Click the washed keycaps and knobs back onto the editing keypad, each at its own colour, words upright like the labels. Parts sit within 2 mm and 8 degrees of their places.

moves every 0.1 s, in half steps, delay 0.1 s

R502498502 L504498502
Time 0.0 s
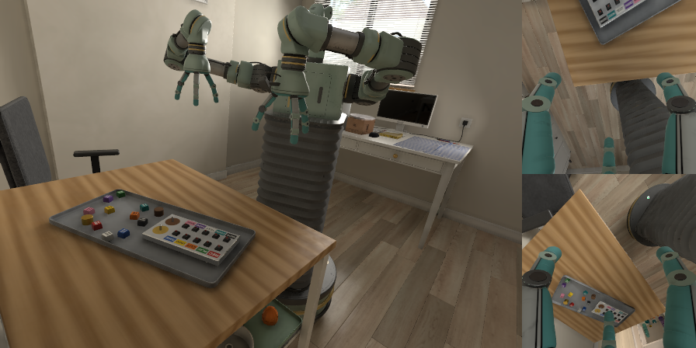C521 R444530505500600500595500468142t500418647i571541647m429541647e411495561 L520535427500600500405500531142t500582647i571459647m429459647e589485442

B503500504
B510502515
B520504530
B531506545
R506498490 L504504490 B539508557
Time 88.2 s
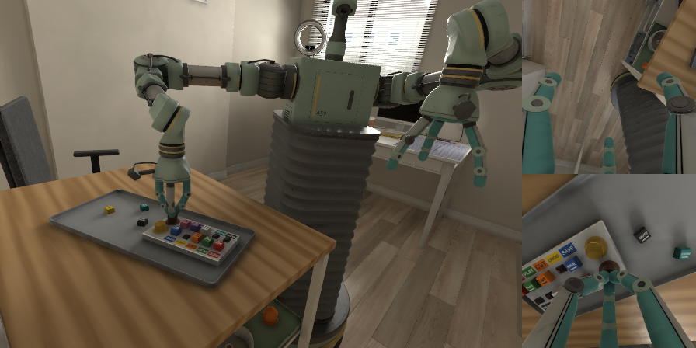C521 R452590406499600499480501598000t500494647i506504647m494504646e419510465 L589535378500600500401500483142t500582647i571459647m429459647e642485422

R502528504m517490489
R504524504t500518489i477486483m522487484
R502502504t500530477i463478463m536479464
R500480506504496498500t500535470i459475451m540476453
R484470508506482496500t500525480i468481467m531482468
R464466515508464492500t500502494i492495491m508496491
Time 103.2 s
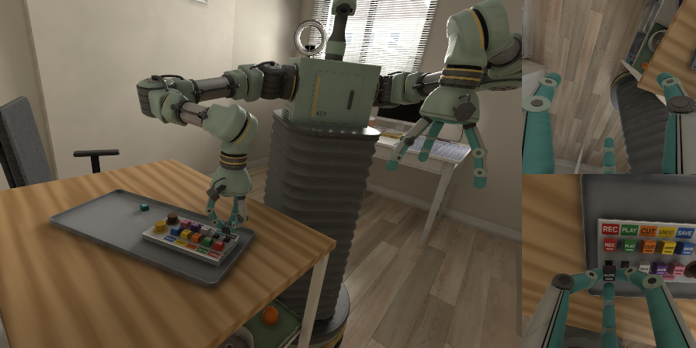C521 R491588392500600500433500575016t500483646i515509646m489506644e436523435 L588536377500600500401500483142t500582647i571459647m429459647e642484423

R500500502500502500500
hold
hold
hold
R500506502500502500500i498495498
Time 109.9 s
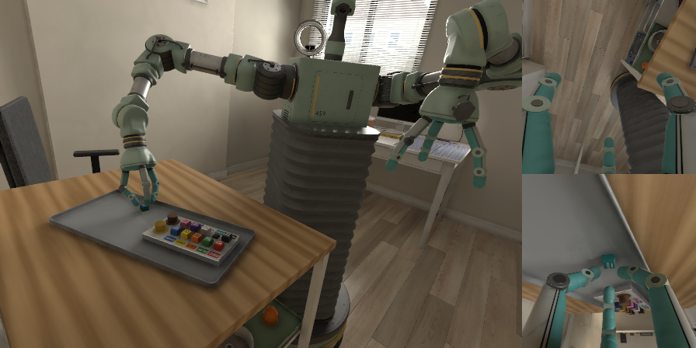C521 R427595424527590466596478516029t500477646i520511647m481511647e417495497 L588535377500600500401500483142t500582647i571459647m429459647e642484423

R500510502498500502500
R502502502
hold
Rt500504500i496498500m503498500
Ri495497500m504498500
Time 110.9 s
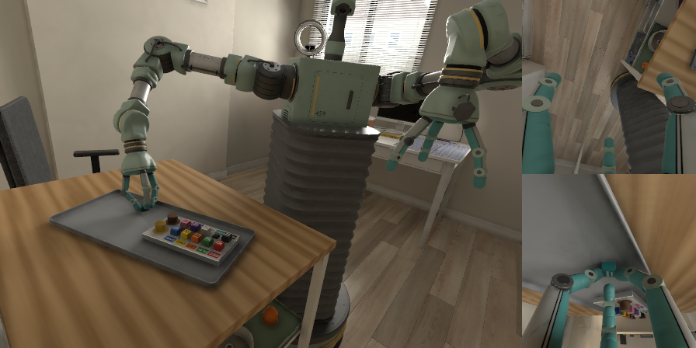C521 R427597424526590465596479516017t500482646i514509646m487507645e417496496 L588535377500600500401500483142t500582647i571459647m429459647e642484423

Rt500504498i496496498
hold
Rt500504499
Ri498495498
hold
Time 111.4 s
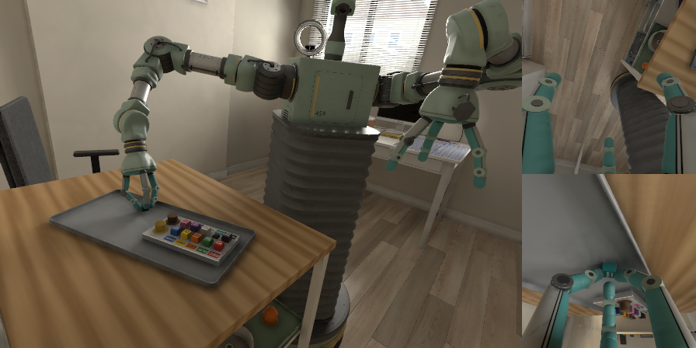C521 R427597424526590465596479516014t500482646i513509646m490506644e417496496 L588535377500600500401500483142t500582647i571459647m429459647e642484423

R504492500500498500500
R522472491500494500500
R545448477500486500500
R581432458500476500500e500492482
R609432443500468500500
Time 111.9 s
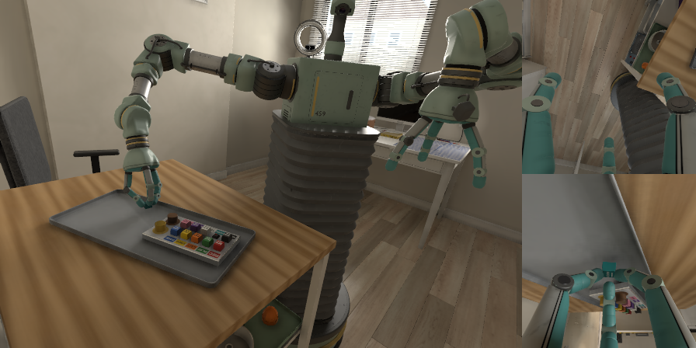C521 R434591420529590467595478523014t500482646i514509646m490506644e417493495 L588535377500600500401500483142t500582647i571459647m429459647e642484423

R626452433500462500500
R632476430500460500500
R634492428500460500500t500504498i498494498
R634496428500462498500
R634498430498462498500
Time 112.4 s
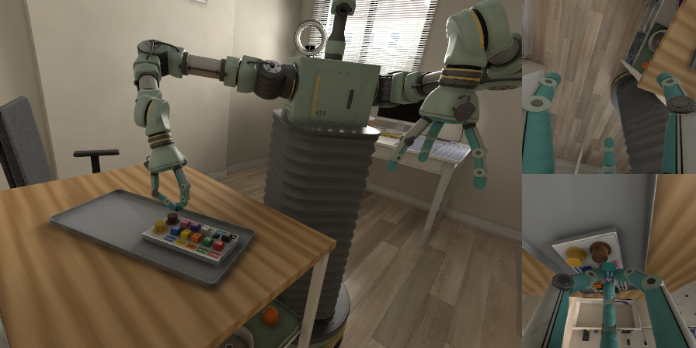C521 R462585404537590477584478550015t500482646i514509646m490506644e417502477 L588536377500600500401500483142t500582647i571459647m429459647e642484422

R628498435498462500500
R607502445498468500500
R579506460500476500500
R545510479
R520508493
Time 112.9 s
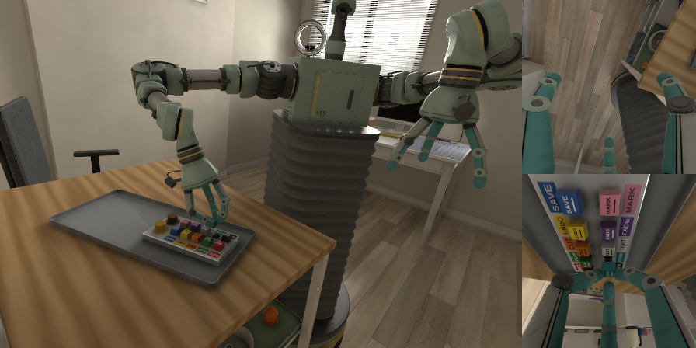C521 R484586393541590486570478568015t500482646i515508646m490506644e422515458 L588536377500600500401500483142t500582647i571459647m429459647e642484423

hold
hold
hold
hold
R502498502500508500500
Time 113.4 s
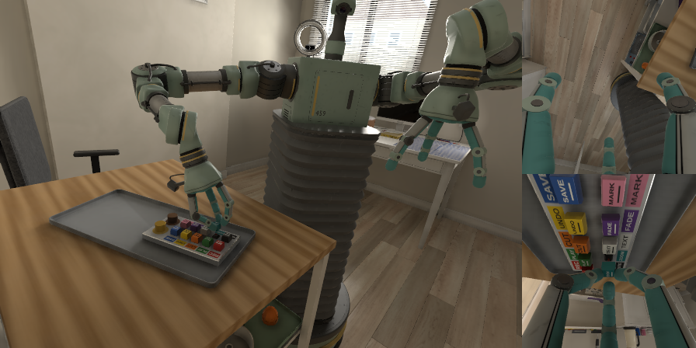C521 R485587393541590486570478568015t500482646i515508646m490506644e422516458 L588535377500600500401500483142t500582647i571459647m429459647e642484423

R504500502500516500500
R504508502500516500500t500503499i498496499m499501500
R502514502
R502516502
R500514502
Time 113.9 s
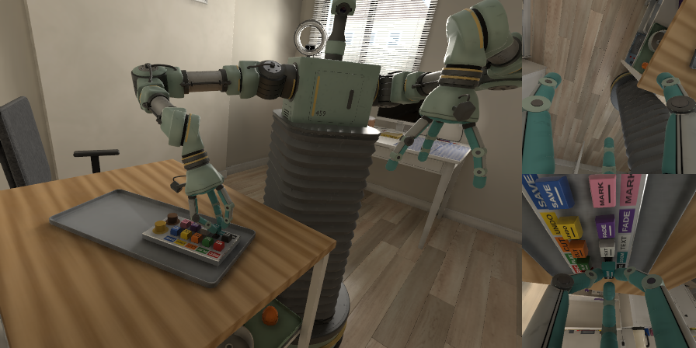C521 R485590393540590483575478562016t500482646i515509647m489506644e422516458 L588535377500600500401500483142t500582647i571459647m429459647e642484423

R502510502
R500508502t500502499i498497499
R502504502t500501500i499499500
Rt500499500i501500500m499500500
Rt500498500i502501500m498501500
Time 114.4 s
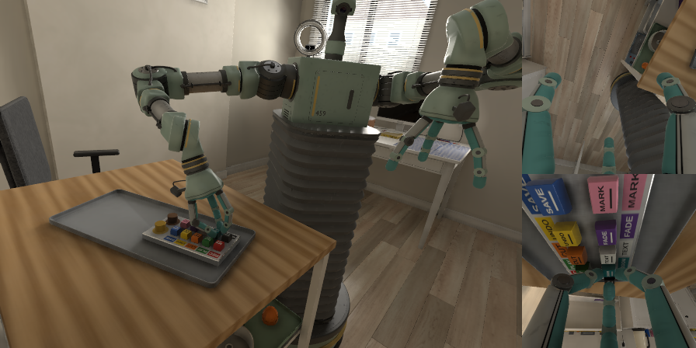C521 R485592392540590483575478562017t500482646i515509647m489507644e422517458 L588535377500600500401500483142t500582647i571459647m429459647e642484422

Rt500497500i503501500m497502500
Rt500497500
Rt500499500i502501500m497502501
Rt500499500m496502502
R502498502m496502502
Rm497502501
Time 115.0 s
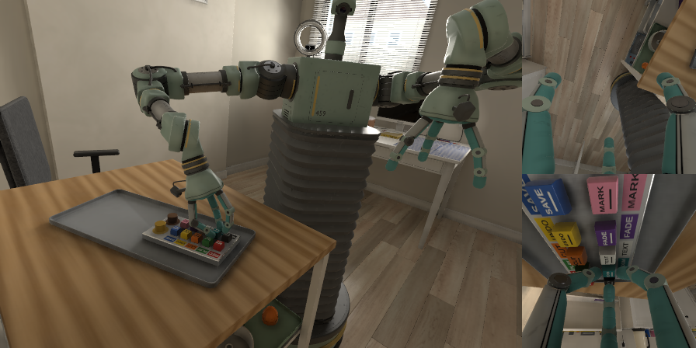C521 R485592392540590483575478562025t500479646i519511647m484509645e422517458 L588535377500600500401500483142t500582647i571459647m429459647e642484423

Rm498501500
Rm498501500
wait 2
R500482504500500506500
R502468504504500512500t500504500i495498499m502498500
R502464502511500524500i495497499m503498500
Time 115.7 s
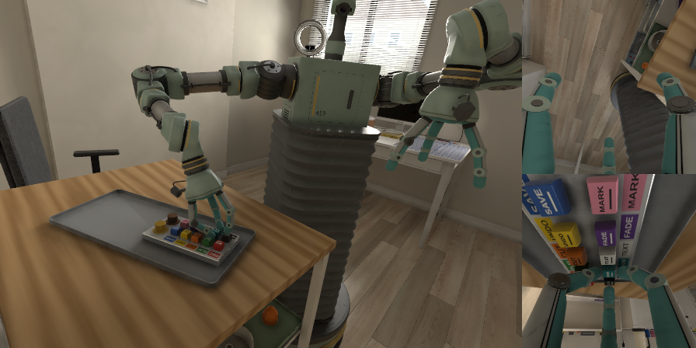C521 R485591393539591483576479562028t500478646i519511647m481511646e422517457 L588535377500600500401500483142t500582647i571459647m429459647e642484423

R502476500515500536500t500504500
R500488500519500544500t500504500i496498500m503498500
R498498502519500548500t500504500i497498500m503498500
R498502502517500542500t500504500i496498500m503498500
R500506504513500534500t500504500i496498500m504498500
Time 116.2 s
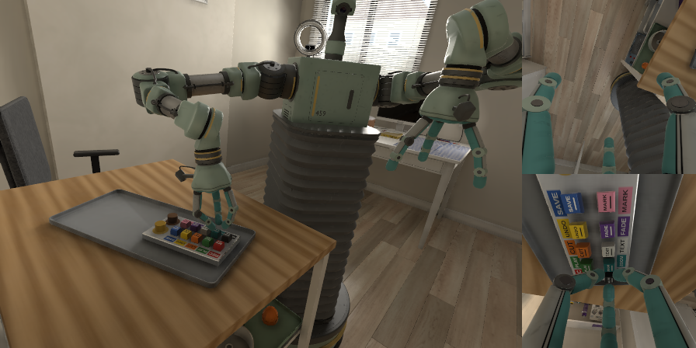C521 R484588393512599495580494560015t500485646i512507646m485508646e429520445 L588535377500600500401500483142t500582647i571459647m429459647e642484423

R500506504509500520500t500504500i496498500
R500508504t500504500i496498500m504498500
R500510502t500505500i496498500m504498500
R502516504t500505500i496497500m504498500
R502522504t500505500i496497500m504498500
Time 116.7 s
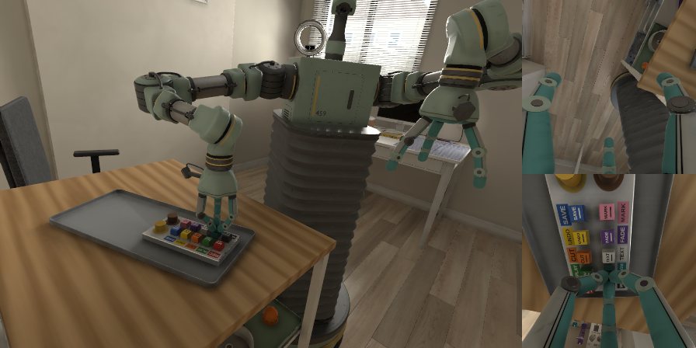C521 R483590393500600500580500560002t500492647i507504647m491505646e432521440 L588535377500600500401500483142t500582647i571459647m429459647e642484423

R502528504m504498500
R502530504m505497500
Rt500504497i495497497m505497497
Rt500507496i492494495m508495494
Rt500508496i491494494m510495493
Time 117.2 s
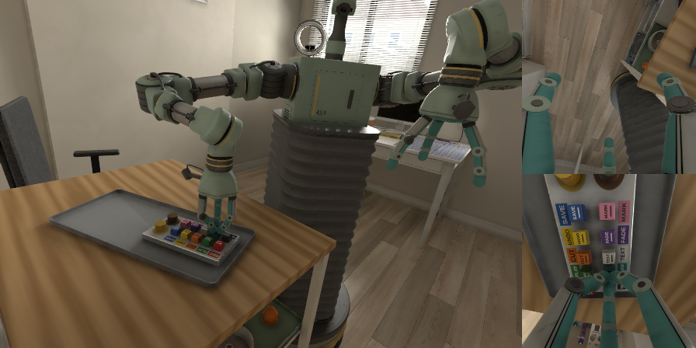C521 R483591393500600499580501560000t500493647i506504646m492505648e432522440 L589535378500600500401500483142t500582647i571459647m429459647e642484422

Rt500509496i490494494m511494493
R502522506t500509496i490493494m512492493
R502500506t500510495i489492493m513492492
R500474508i488491492m514491491
R491450520502504500500t500511494i487491491m515491490
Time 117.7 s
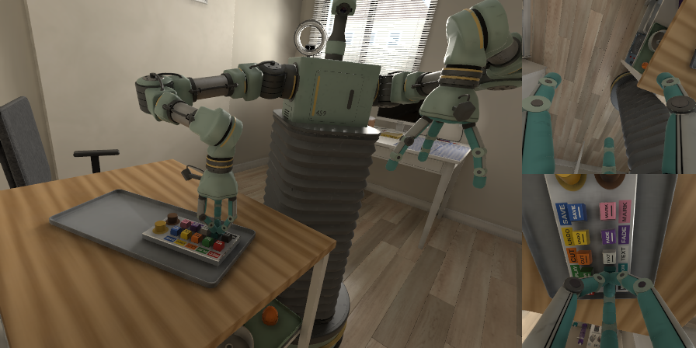C521 R483590393500600500580500560000t500494646i505504646m493504646e432521440 L588536377500600500401500483142t500582647i571459647m429459647e642484422

R477428537500510500500t500510495i487491492m513492491
R464414563500518500500t500492503i504501502m497502501
R450406583500524500500t500453508i539521508m462522507
R440414594500528500500t500433503i563535501m439535501
R437430598500528500500t500439496i557533497m444532497
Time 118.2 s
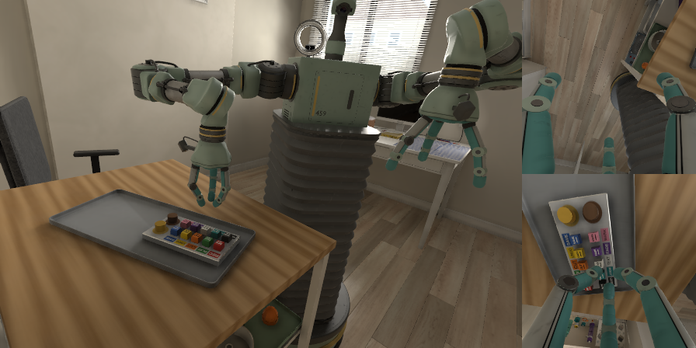C521 R474573406500600500587500548074t500452654i537521654m462522654e423512455 L588535377500600500401500483142t500582647i571459647m429459647e642484423

R439452596500528500500t500466492
R440468592502528500500e469464613
R452482577502524500500e479476595
R464490559502518500500i502501499
R481494535
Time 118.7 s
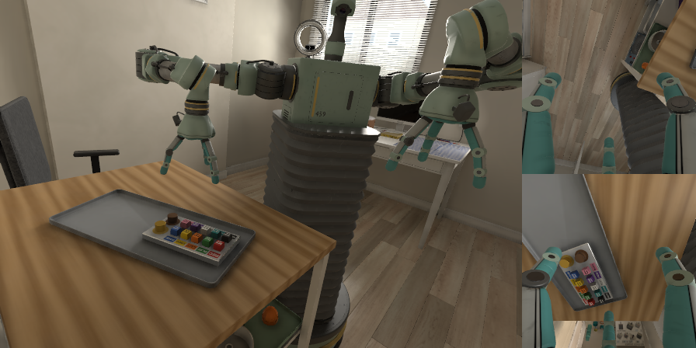C521 R462566425500600500595500530142t500418647i570541647m429541647e417504479 L588535377500600500401500483142t500582647i571459647m429459647e642485423

R492498514500504500500
hold
R502498502
hold
hold
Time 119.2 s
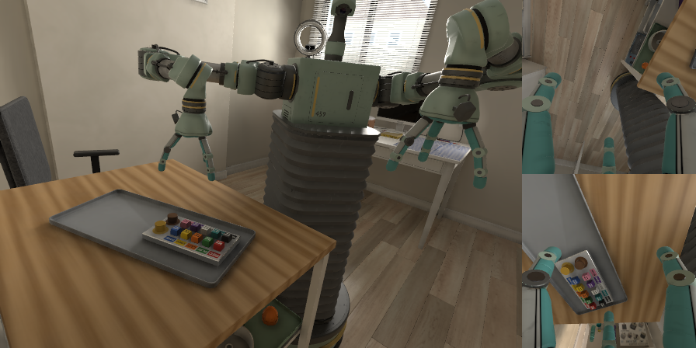C521 R461566426500600500596500529142t500418646i571541647m429541647e417503481 L588535377500600500401500483142t500582647i571459647m429459647e642485423

hold
hold
R500498502
hold
hold
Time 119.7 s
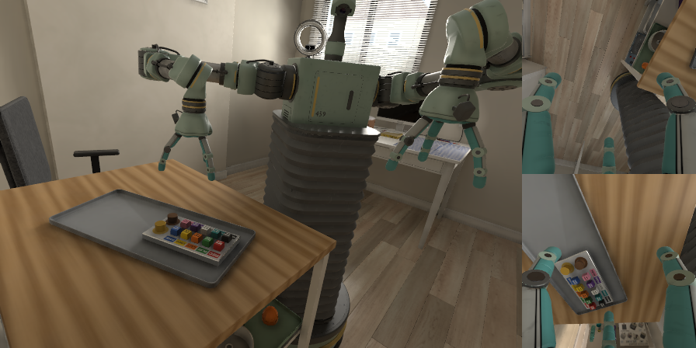C521 R461566426500600500596500529142t500418646i571541647m429541647e417503481 L588535377500600500401500483142t500582647i571459647m429459647e642485423

hold
hold
hold
hold
hold
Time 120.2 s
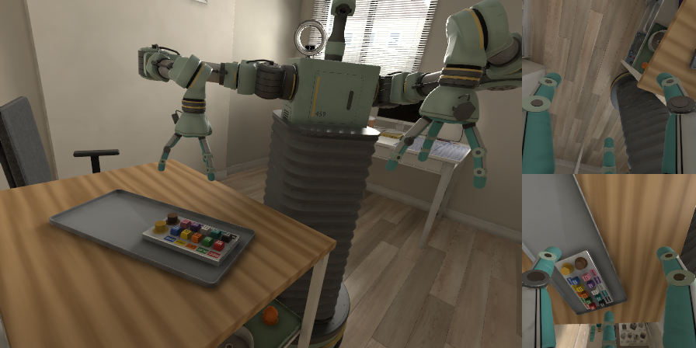C521 R461566426500600500596500529142t500418646i571541647m429541647e417503481 L588535377500600500401500483142t500582647i571459647m429459647e642485423

done
